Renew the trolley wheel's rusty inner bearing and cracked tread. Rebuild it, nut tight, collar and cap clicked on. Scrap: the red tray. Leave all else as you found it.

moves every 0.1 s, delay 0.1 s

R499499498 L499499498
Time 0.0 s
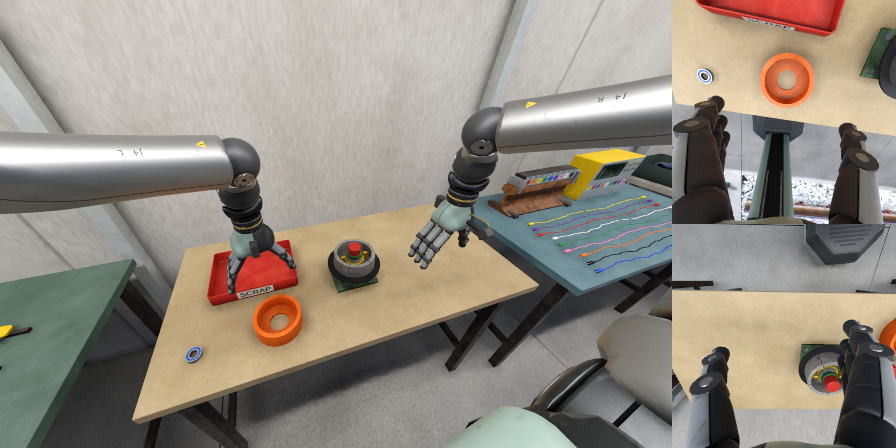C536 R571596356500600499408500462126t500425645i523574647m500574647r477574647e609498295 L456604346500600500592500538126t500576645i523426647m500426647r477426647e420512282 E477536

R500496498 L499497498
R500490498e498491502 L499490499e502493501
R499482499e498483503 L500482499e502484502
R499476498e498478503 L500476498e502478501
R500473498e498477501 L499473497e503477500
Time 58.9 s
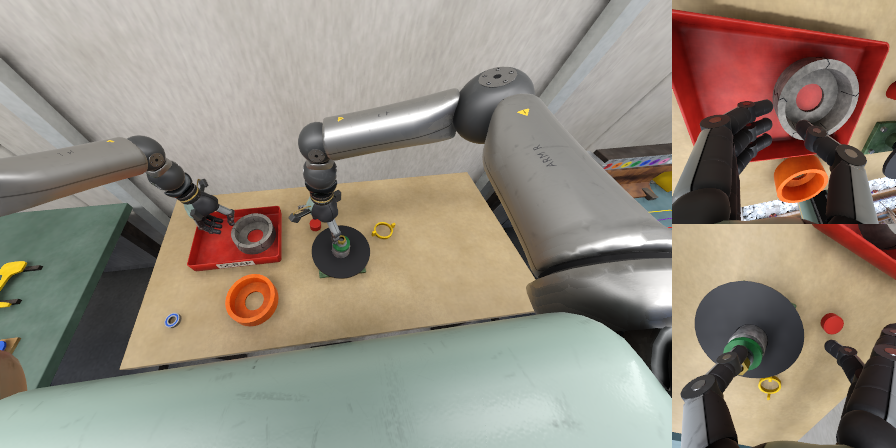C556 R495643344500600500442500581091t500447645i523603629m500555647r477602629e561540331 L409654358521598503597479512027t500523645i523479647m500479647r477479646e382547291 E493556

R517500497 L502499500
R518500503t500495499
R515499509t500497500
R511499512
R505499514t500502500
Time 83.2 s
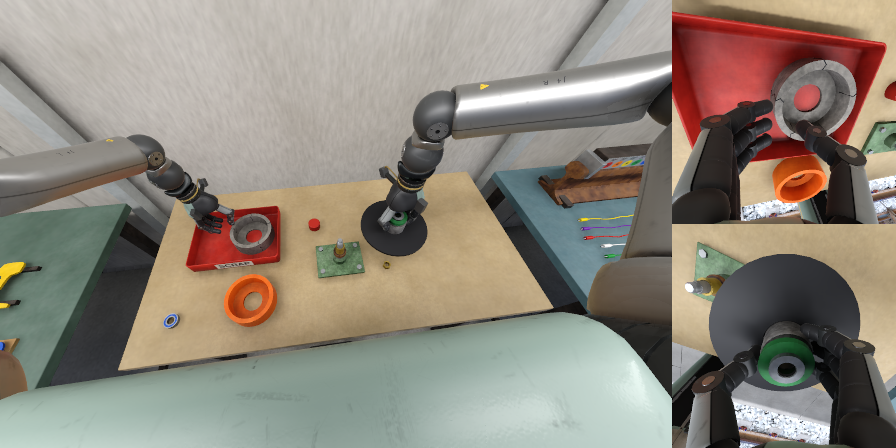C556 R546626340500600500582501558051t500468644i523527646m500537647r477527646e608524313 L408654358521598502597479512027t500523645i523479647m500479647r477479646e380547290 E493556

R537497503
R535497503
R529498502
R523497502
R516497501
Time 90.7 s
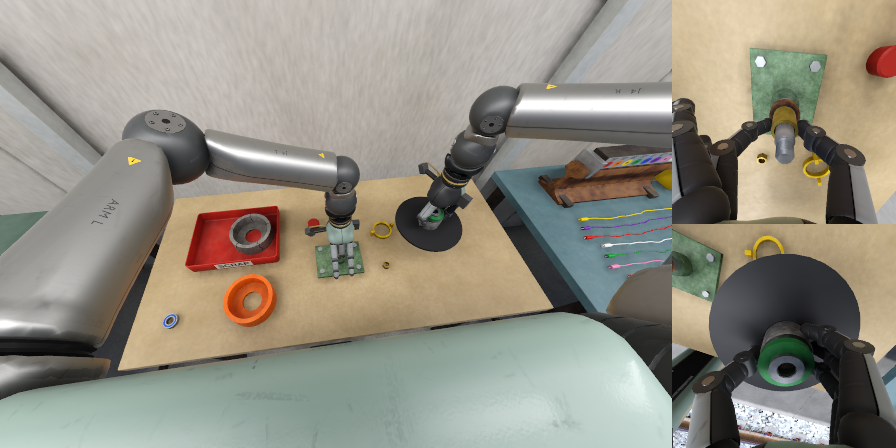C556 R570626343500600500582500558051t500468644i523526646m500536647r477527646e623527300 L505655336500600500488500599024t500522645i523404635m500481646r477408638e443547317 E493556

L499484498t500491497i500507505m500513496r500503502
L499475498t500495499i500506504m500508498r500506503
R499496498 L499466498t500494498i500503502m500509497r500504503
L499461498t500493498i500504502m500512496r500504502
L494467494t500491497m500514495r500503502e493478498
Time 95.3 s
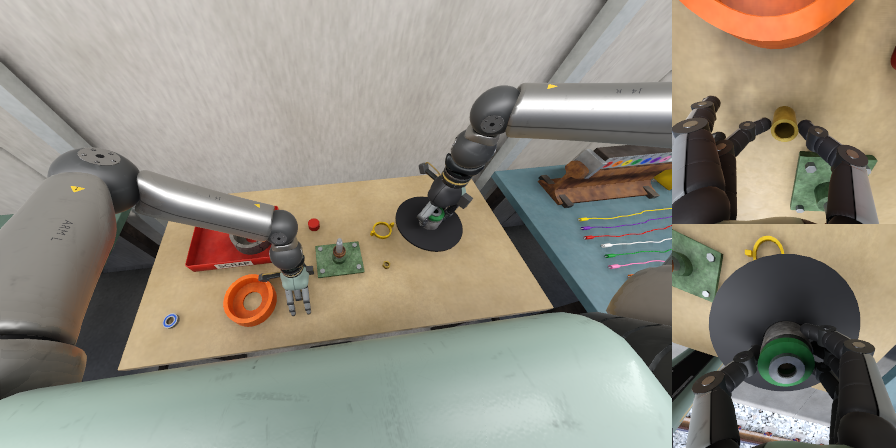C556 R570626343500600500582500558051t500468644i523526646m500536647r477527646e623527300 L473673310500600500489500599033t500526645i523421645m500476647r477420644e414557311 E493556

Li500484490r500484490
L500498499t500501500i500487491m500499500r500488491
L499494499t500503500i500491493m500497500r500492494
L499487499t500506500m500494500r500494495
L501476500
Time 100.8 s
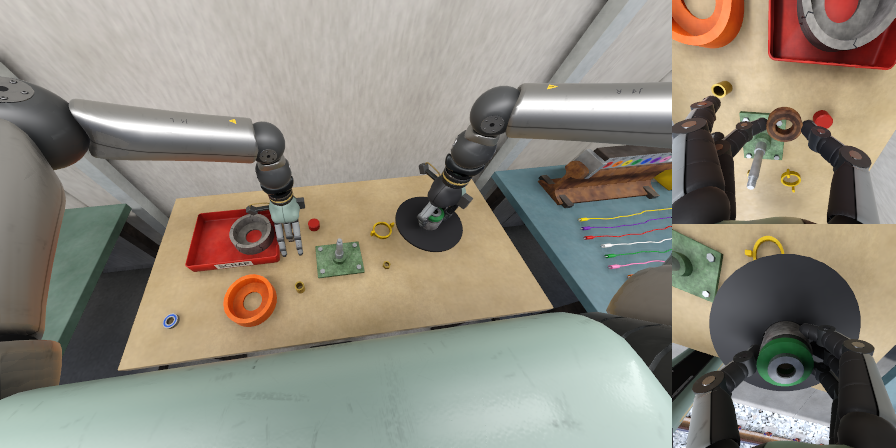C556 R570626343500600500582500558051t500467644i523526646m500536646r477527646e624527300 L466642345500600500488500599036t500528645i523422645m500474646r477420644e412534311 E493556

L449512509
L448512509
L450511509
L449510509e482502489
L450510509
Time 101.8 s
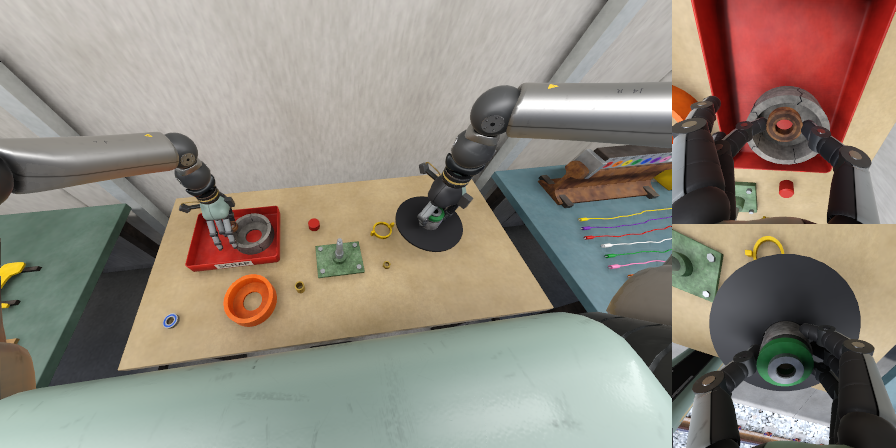C556 R570626343500600500582500558051t500467644i523526646m500536646r477527646e624527300 L410655357500600500488500599036t500528645i523423645m500474646r477422645e389541298 E493556

L460509507
L467507505
L477503504
L487502502
L495500500
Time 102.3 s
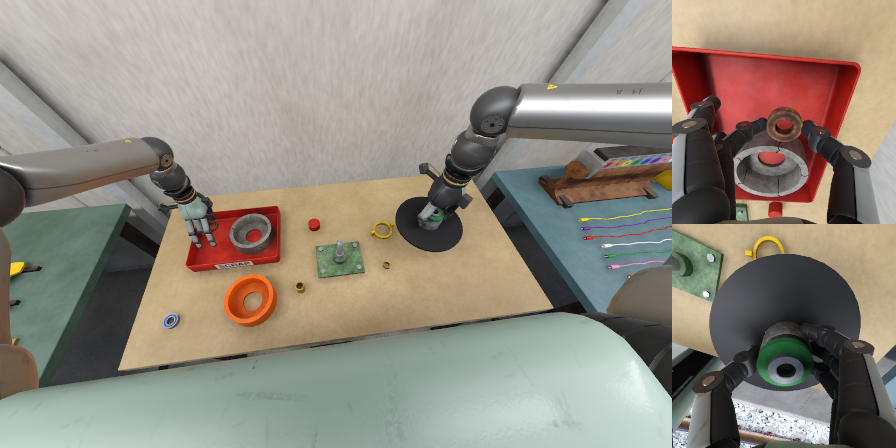C556 R570626343500600500582500558051t500467644i523526646m500536646r477527646e624527300 L392660361500600500488500599036t500528645i523423645m500474646r477422645e387548296 E493556

hold
hold
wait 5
L501499498
hold
hold
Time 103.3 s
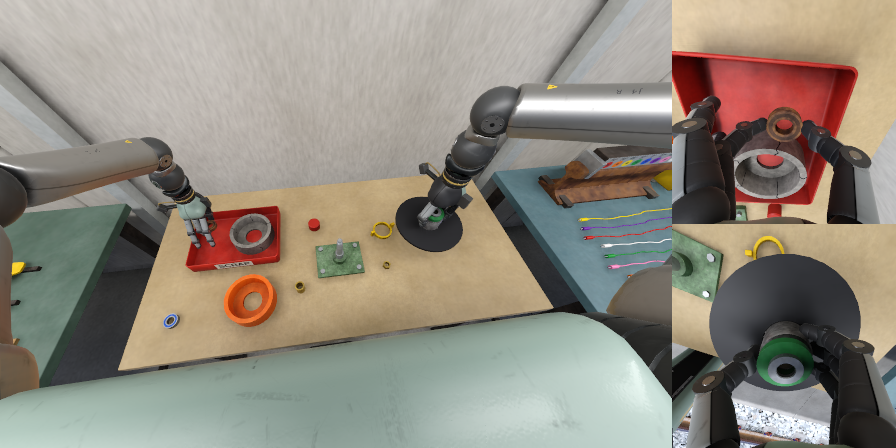C556 R570626343500600500582500558051t500467644i523526646m500536646r477527646e624527300 L392660361500600500488500599036t500528645i523423645m500474646r477422645e387548296 E493556

hold
L500504496
L501511493
L501521494
L500528497
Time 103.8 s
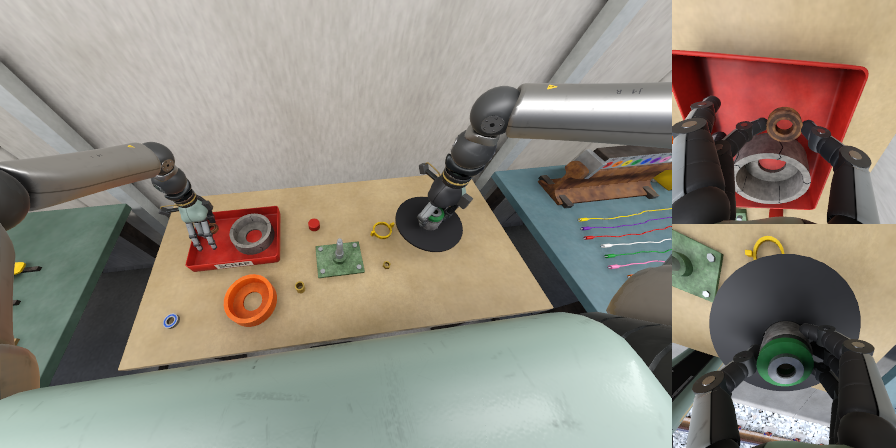C556 R570626343500600500582500558051t500467644i523526646m500536646r477527646e624527300 L392665359500600500488500599036t500528645i523423645m500474646r477422645e387551296 E493556

L500525498
L500518499
L500512499
L500508498
hold
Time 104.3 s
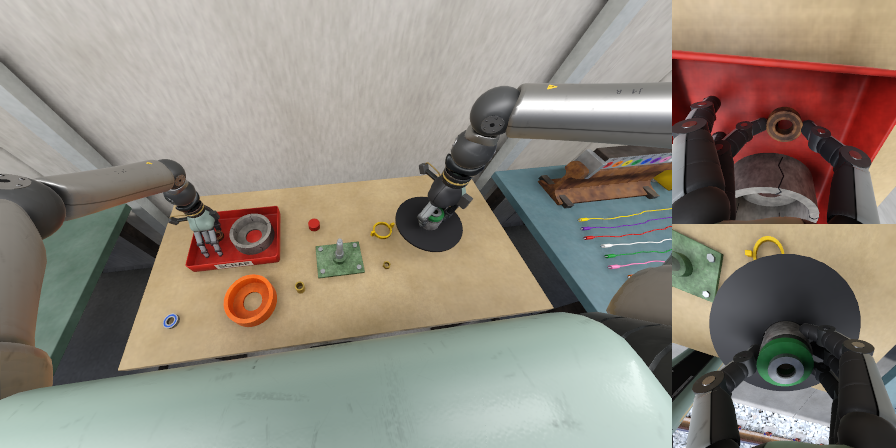C556 R570626343500600500582500558051t500467644i523526646m500536646r477527646e624527300 L392675359500600500488500599036t500528645i523423645m500474646r477422645e390557298 E493556

hold
hold
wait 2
Lt500493499m500510498
L499499498t500499500m500501500
Lt500501500m500499500
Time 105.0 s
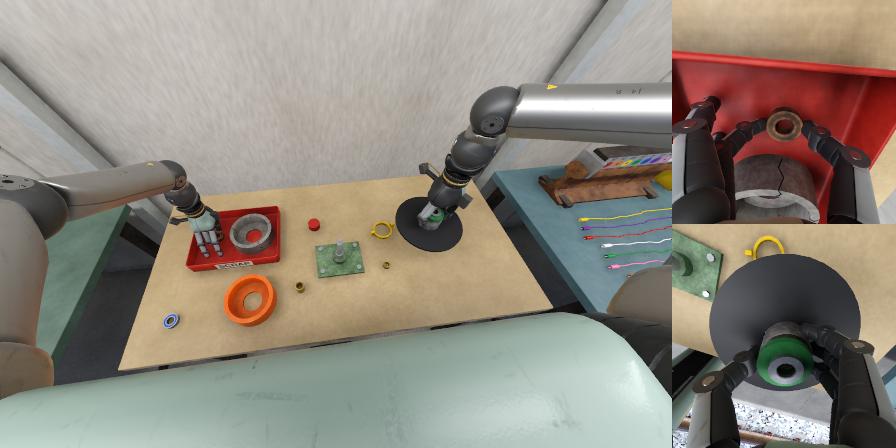C556 R570626343500600500582500558051t500467644i523526646m500536646r477527646e624527300 L392675359500600500488500599037t500529645i523423645m500474646r477422645e390558298 E493556

hold
Lt500501500m500499500
L500499499t500501500
Lt500505500i500498499m500495500r500498499
Lt500509500i500487493m500490500r500488494
Lt500507500i500486492m500490500r500486492
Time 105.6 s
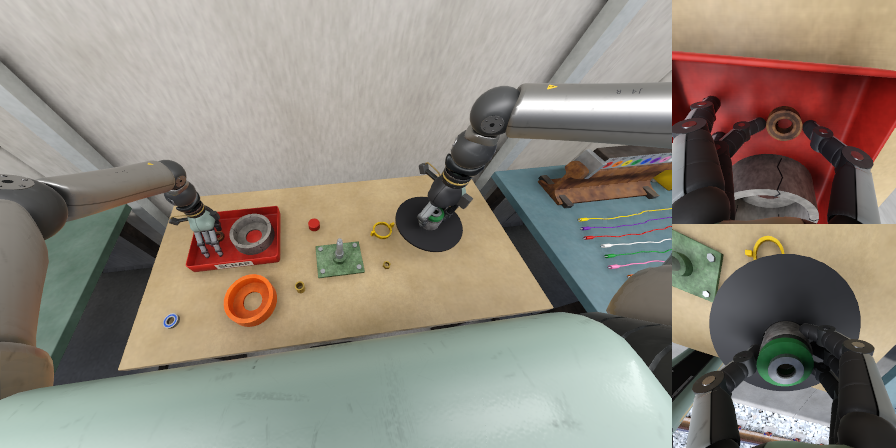C556 R570626343500600500582500558051t500467644i523526646m500536646r477527646e624527300 L392675359500600500488500599045t500532645i523421645m500470647r477421645e390558298 E493556

Lt500504500i500486492m500491500r500486492
Li500488492r500487491
L500495498i500490492m500501500r500489492
L500489498i500493494r500493494
L499480497i500495496m500503500
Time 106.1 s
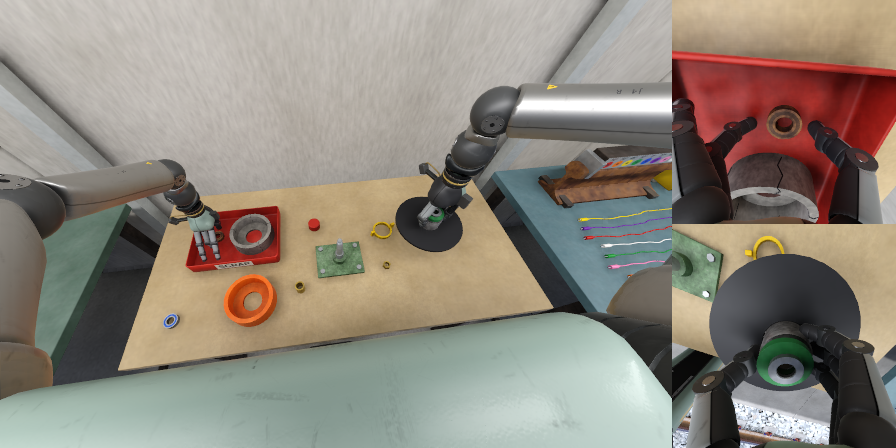C556 R570626343500600500582500558051t500467644i523526646m500536646r477527646e624527300 L392674359500600500488500599058t500537645i523401632m500461647r477400631e390557298 E493556

L498471494r500499499
L496469481r500496496
L493472465r500496496
L491480454
L490489450r500498498e470488464
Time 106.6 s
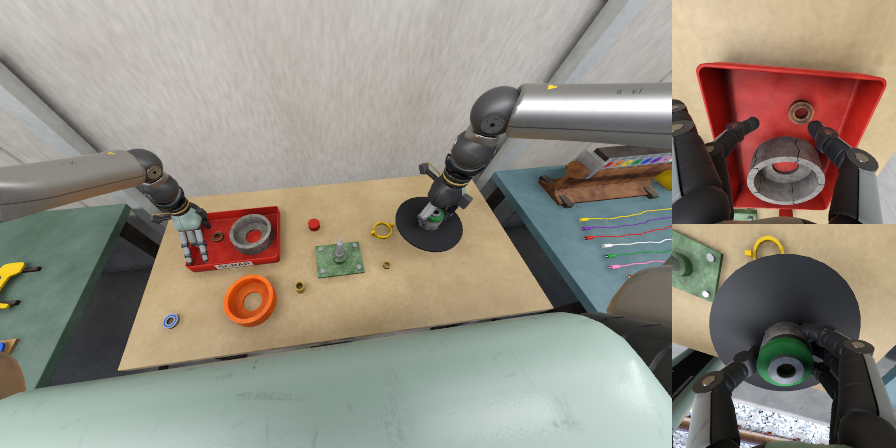C556 R570626343500600500582500558051t500467644i523526646m500536646r477527646e624527300 L389659346499600501488499599056t500538645i523397629m500463647r477401632e375546285 E493556

Rt500535487i500486496r500485496 L490496448e473496462
L490498448e474505458
L490499449r500498498e478504456
L490499448
L490498448
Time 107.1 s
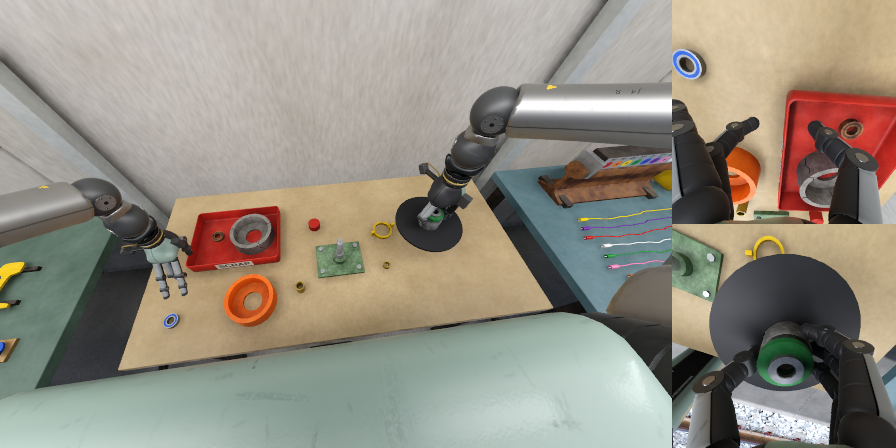C556 R570626343500600500582500558051t500467644i523526646m500536646r477527646e624527300 L385658321500600500488500599056t500538645i523397629m500463647r477402633e364546266 E493556

L490498448r500497498
L490501448
L490505449r500496496
L492513457r500496497
L495521469
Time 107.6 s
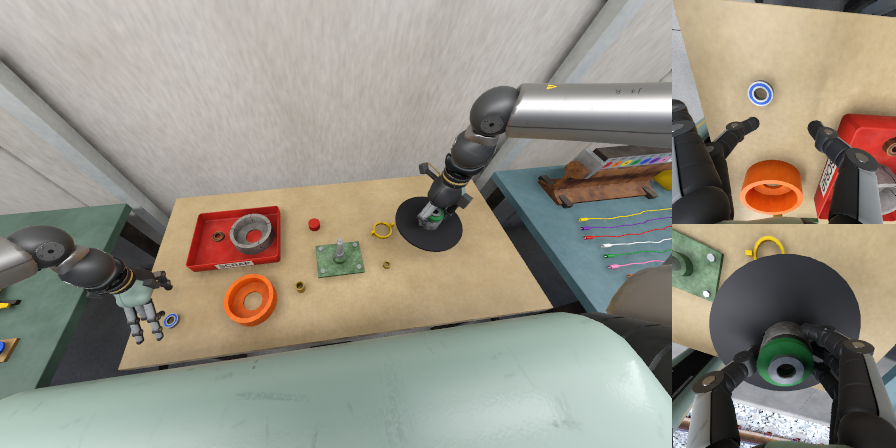C556 R570626343500600500582500558051t500467644i523526646m500536646r477527646e624527301 L379660294500600500488500599056t500538645i523397629m500463647r477400631e356548238 E493556

L497522481
L499517492
L500509498
hold
hold
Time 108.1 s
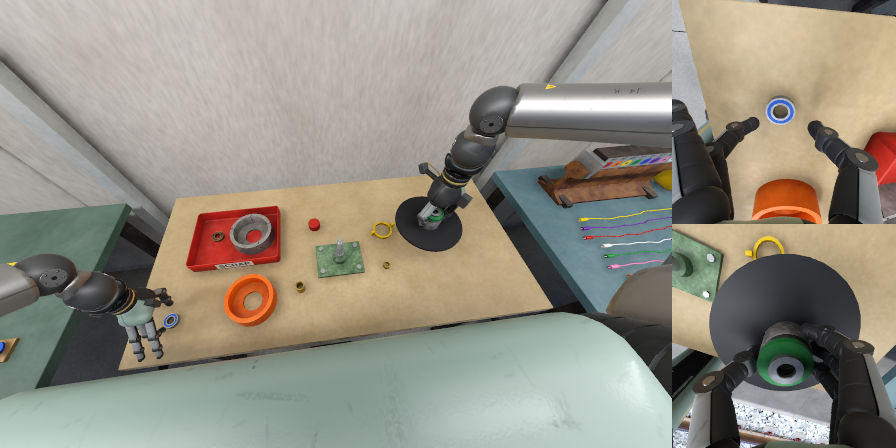C556 R570626343500600500582500558051t500467644i523526646m500536646r477527646e624527301 L378669287500600500488500599056t500538645i523397629m500463647r477398629e356550233 E493556

hold
hold
hold
hold
hold
hold
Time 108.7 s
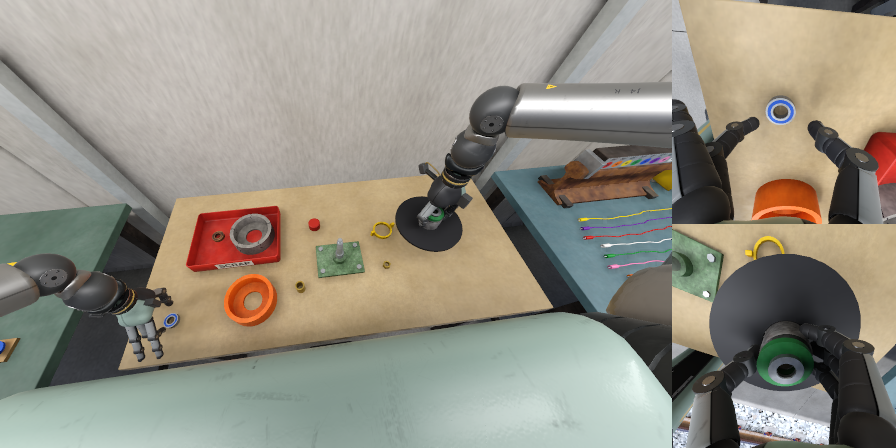C556 R570626343500600500582500558051t500467644i523526646m500536646r477527646e624527301 L378668287500600500488500599056t500538645i523397629m500463647r477398629e356550234 E493556

L501499499
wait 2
L500503498
L499508496
L499513495
L500516496
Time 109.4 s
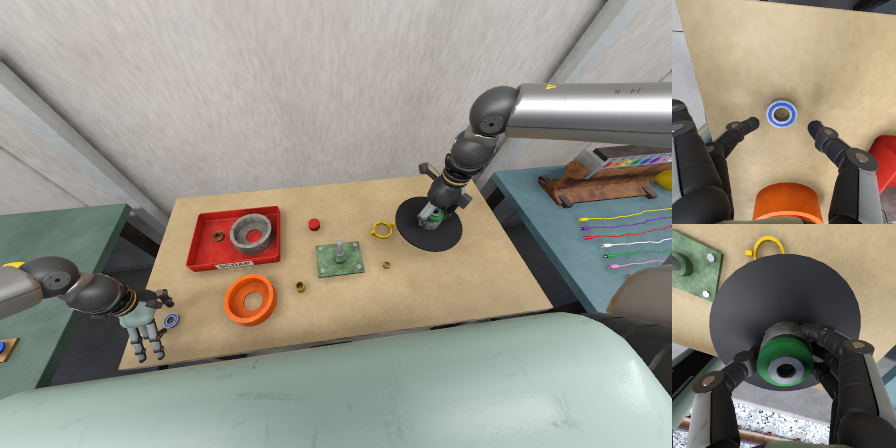C556 R570626343500600500582500558051t500467644i523526646m500536646r477527646e624527301 L377671287500600500488500599056t500538645i523397629m500463647r477398629e356550234 E493556

L500513497e501506505
L500509498
L500505498
hold
L500500499
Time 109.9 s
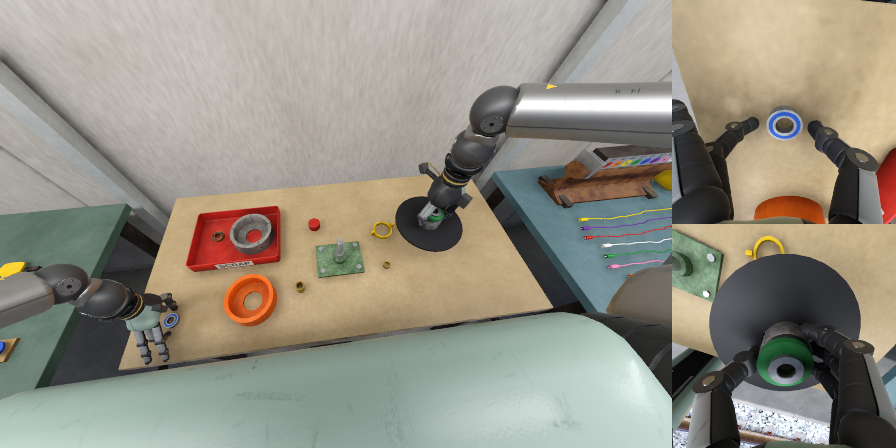C556 R570626343500600500582500558051t500467644i523526646m500536646r477527646e624527301 L377676286500600500488500599057t500537645i523397629m500463646r477398629e356552237 E493556

hold
Lm500501501
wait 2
Lt500496500m500503500
L499500499t500493500m500507500
Lt500490500m500510500
Lt500499500m500505500
Lt500494499i500501501m500509499r500502501
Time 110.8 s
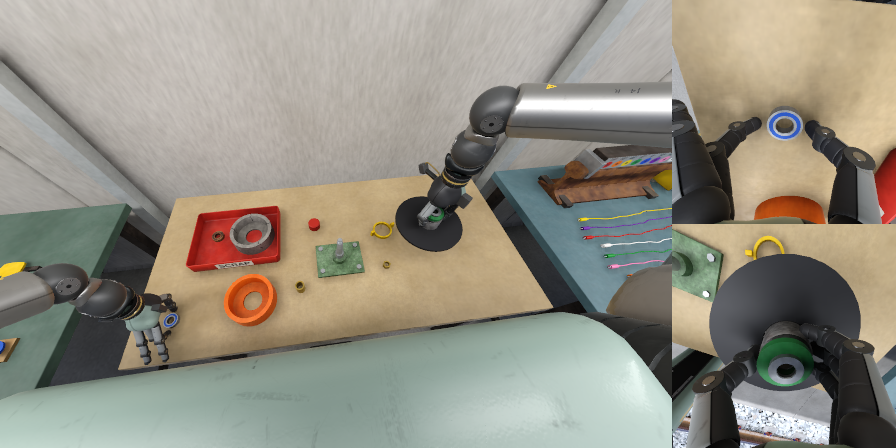C556 R570626343500600500582500558051t500467644i523526646m500536646r477527646e624527301 L377676286500600499488500599048t500533645i523397629m500467647r477398629e356552236 E493556

Lt500488497i500504504m500516496r500506505
Lt500485496i500508506m500520494r500506505
L500500499i500507506m500517495r500506505
Lt500486497i500506505m500518495r500506505
Li500507505r500507505
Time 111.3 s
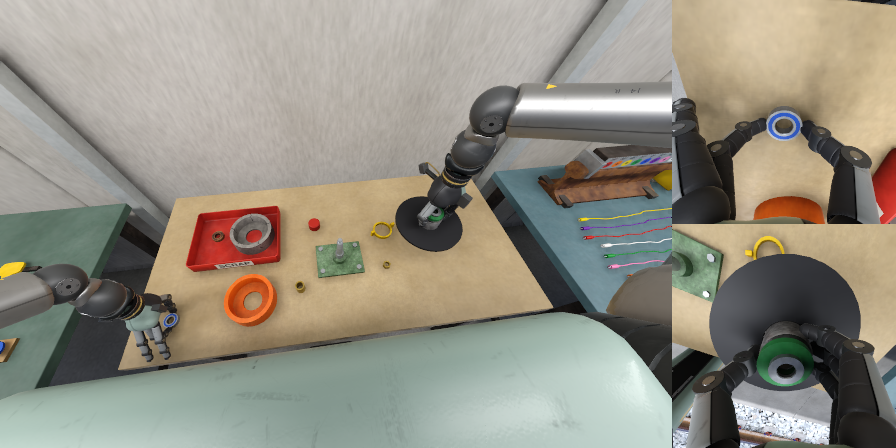C556 R570626343500600500582500558051t500467644i523526646m500536646r477527646e624527301 L377676286500600500488500599036t500528644i523404635m500474646r477404634e356552236 E493556

Lt500487497r500507504
L500499498r500507504
L500494498i500504503r500507504
L502488500i500505503r500507504
L510480503i500503502m500519494r500507504
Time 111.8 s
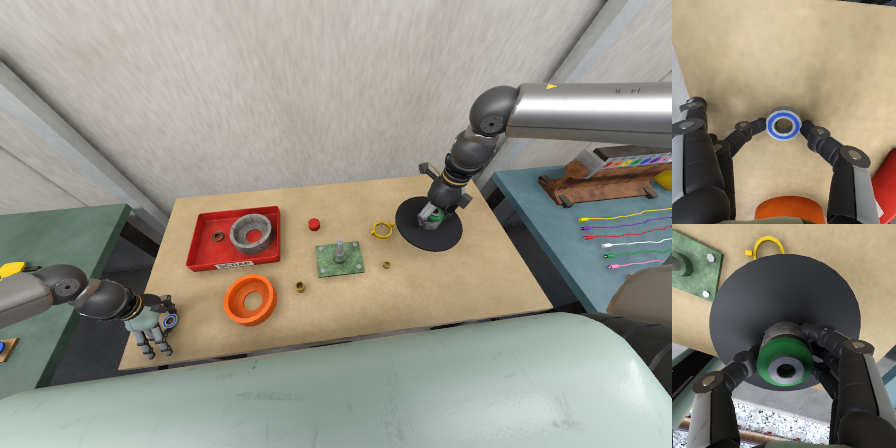C556 R570626343500600500582500558051t500467644i523526646m500536646r477527646e624527301 L377675286500600500488500599036t500527645i523411640m500473646r477414641e356552235 E493556

L520475507i500500499
L532475512i500500499r500504501
L542479516i500501501
L546484517i500505503r500501500
L547485518i500504502
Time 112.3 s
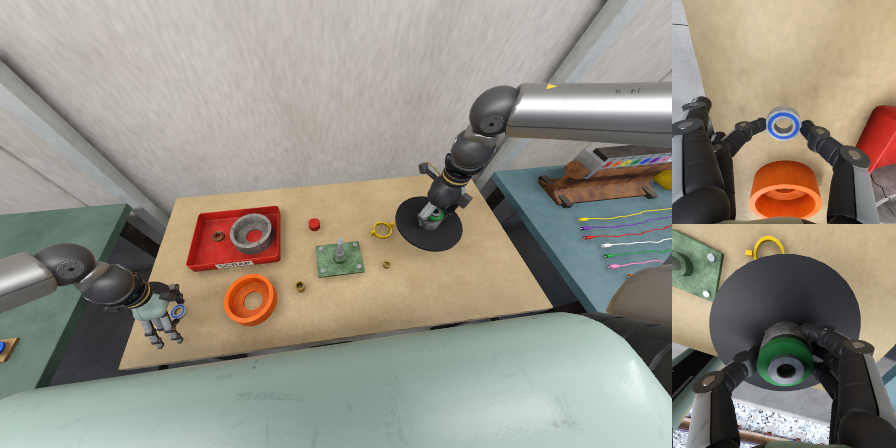C556 R570626343500600500582500558051t500467644i523526646m500536646r477527646e624527301 L393663292500600500488500599036t500527645i523414642m500473646r477422645e357551244 E493556

L547486518i500500499
L548486518i500500499
L547486517i500502501e517497550
L547485518i500505502
L547486518
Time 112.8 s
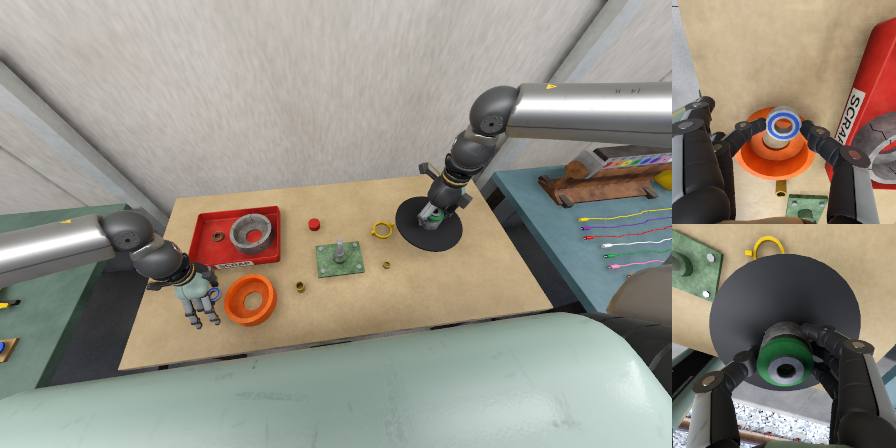C556 R570626343500600500582500558051t500467644i523526646m500536646r477527646e624527301 L416657301500600500488500599036t500527645i523418643m500473646r477422645e363551264 E493556

L548486517
L547486517e531494546
L546486517e536485546
L546486518e540486543
L546486517e540489538
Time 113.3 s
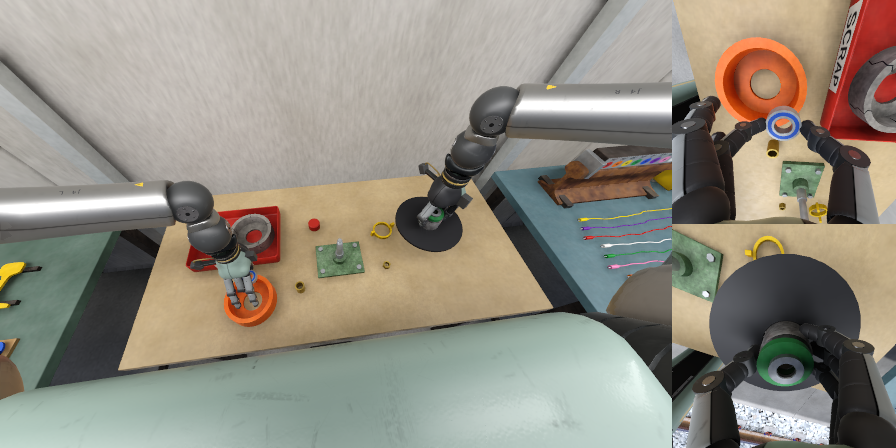C556 R570626343500600500582500558051t500467644i523526646m500536646r477527646e624527300 L443650312500600500488500599036t500527645i523422645m500473646r477422645e380548290 E493556

L547486517e545483535
L546486518e546482531
L545485518
L546486517
L545486517e546485518
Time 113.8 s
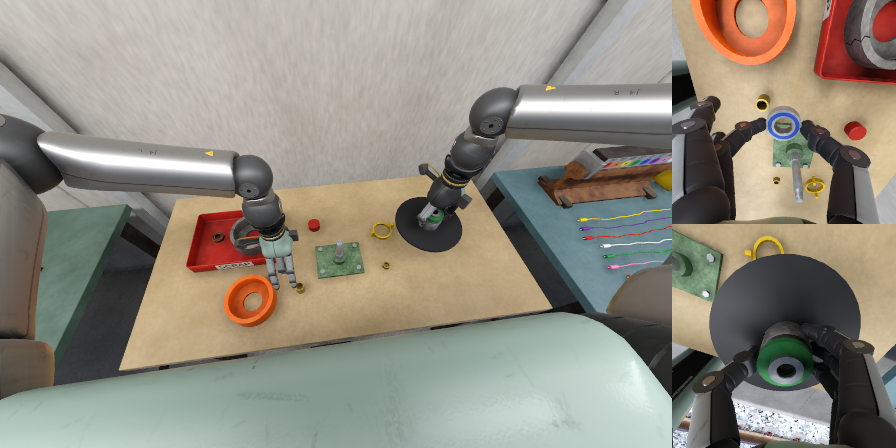C556 R570627343500600500582500558051t500467644i523526646m500536646r477527646e623527300 L468643322500600500488500599036t500527645i523422645m500473646r477422645e403541307 E493556

L545486517e549480515
L546486517
L546487517
L541493515
L534498513
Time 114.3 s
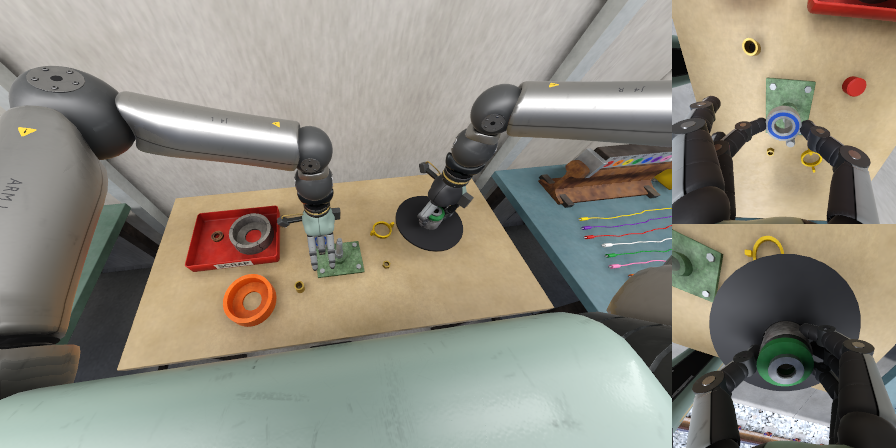C556 R570626343500600500582500558051t500467644i523526646m500536646r477527646e623526300 L494635332500600500488500599036t500527645i523422645m500473646r477422645e429533315 E493556

L521504508
L509507503
L502505500
hold
hold
